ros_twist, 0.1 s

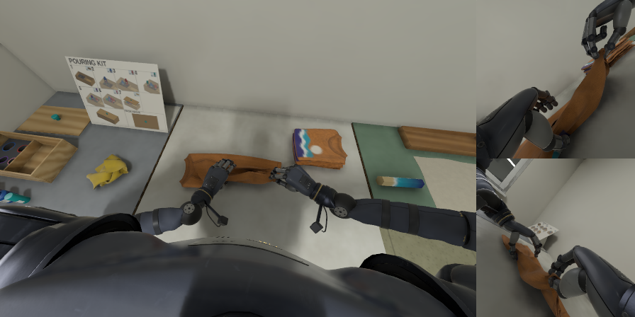R 364 -92 90, 34 58 -74, 38 64 67, 0, tips 16 41 123, 24 56 125, 7 55 124, -10 43 56, -22 42 51. L 379 82 39, 60 -24 -77, -71 28 -64, 62, tips 15 -8 125, 21 -85 125, 4 -85 125, -13 -86 122, -28 -88 109. Base. Head 8 60. Camera 116 9 639, 49 7 -87, 14 -99 0

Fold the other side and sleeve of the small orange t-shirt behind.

right_twist: {linear: {x: 0.000, y: 0.000, z: 0.000}, angular: {x: 0.00, y: 0.00, z: 0.00}}
right_gripper: {position: 0.000}
right_thumb: {thumb_x: 0.000, thumb_y: 0.000, thumb_z: 0.000}
right_index: {index_x: 0.000, index_y: 0.000, index_z: 0.000}
right_middle: {middle_x: 0.000, middle_y: 0.000, middle_z: 0.000}
right_ring: {ring_x: 0.000, ring_y: 0.000, ring_z: 0.000}
right_little: {little_x: 0.000, little_y: 0.000, little_z: 0.000}
left_twist: {linear: {x: 0.000, y: 0.000, z: 0.000}, angular: {x: 0.00, y: 0.00, z: 0.00}}
left_gripper: {position: 0.066}
left_thumb: {thumb_x: 0.002, thumb_y: -0.017, thumb_z: -0.004}
left_index: {index_x: 0.000, index_y: 0.011, index_z: 0.000}
left_middle: {middle_x: 0.000, middle_y: 0.000, middle_z: 0.000}
left_ring: {ring_x: 0.000, ring_y: 0.000, ring_z: 0.000}
left_little: {little_x: -0.001, little_y: 0.010, little_z: 0.000}
cmd_vel: {linear: {x: 0.000, y: 0.000}, angular: {z: 0.00}}
head: {pan: 0.00, tilt: 0.00}
